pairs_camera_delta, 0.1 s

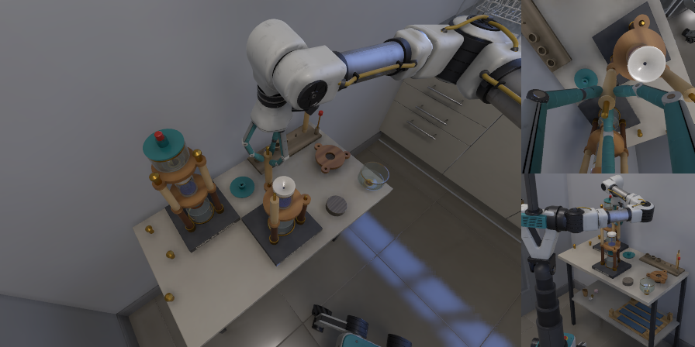R 20 -41 640, -2 50 87, -41 79 -46, 17, tips 0 -15 199, 12 7 199, -13 8 199. Base. Camera 835, -4 -56 -83

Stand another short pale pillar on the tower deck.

position x=+1 y=+5 z=+5 rotation rx=-0.2 ry=-0.6 rz=+0.4 grip=-14 thumb thumb_x=+0 thumb_y=+11 thumb_z=-4 index index_x=-15 index_y=-9 index_z=-6 middle middle_x=+16 middle_y=-10 middle_z=-7 | base forward=+0 left=+0 turn_left=+0.0
